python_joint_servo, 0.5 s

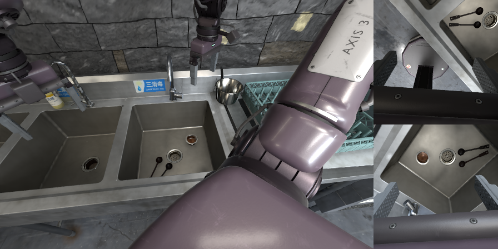R joints 6 137 -9 101 -77 45 101, 370 -493 623, 0 0 -100, 0 100 0, 110. L joints 138 -13 -124 61 -77 61 156, 510 -61 646, 0 0 -100, 0 -100 0, 110. Torso joints 733. Camera 105 -65 906, 42 -52 -74, -78 -63 0
right.servo_j([0.096, 2.392, -0.152, 1.771, -1.340, 0.792, 1.765])
right.gripper.move(0.110)
left.servo_j([2.404, -0.218, -2.164, 1.072, -1.351, 1.067, 2.723])
left.gripper.move(0.110)
torso.move(0.733)

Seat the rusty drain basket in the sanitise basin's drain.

right.servo_j([0.232, 2.311, -0.307, 1.721, -1.323, 0.752, 1.602])
left.servo_j([2.404, -0.217, -2.162, 1.075, -1.351, 1.066, 2.724])
